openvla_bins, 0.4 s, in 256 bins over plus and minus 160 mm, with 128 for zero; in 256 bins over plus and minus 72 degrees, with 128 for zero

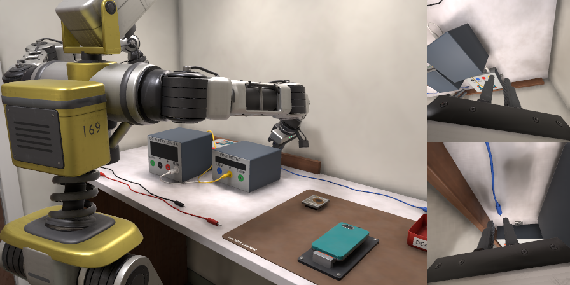R 220 40 1303, -23 70 67, -72 34 -61, 20. L -226 -165 1344, 34 88 33, -23 -26 94, 21. Base. Camera 435, 0 -96 -26

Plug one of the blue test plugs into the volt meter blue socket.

128 137 130 128 128 128 47 128 128 128 128 128 128 48 128 128 128
